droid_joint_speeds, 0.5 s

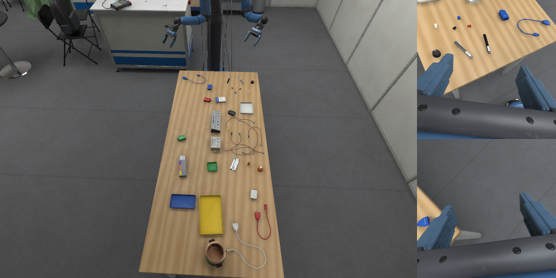R joints 79 -13 116 13 -59 164, 203 -623 1030, 32 -65 -69, -91 -42 -2, 94. L joints 1 8 101 47 -82 125, 557 63 1084, 35 -72 -60, -87 -49 7, 94. Torso joints 845. Base. Camera 2212 -1015 2206, -56 22 -80, 38 93 -1

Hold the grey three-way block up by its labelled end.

[0.00, -0.01, 0.01, 0.00, 0.00, 0.00, 0.00, 0.01, 0.00, 0.00, 0.00, 0.00, 0.00, 0.00, 0.000, -0.007, -0.085, -0.020]
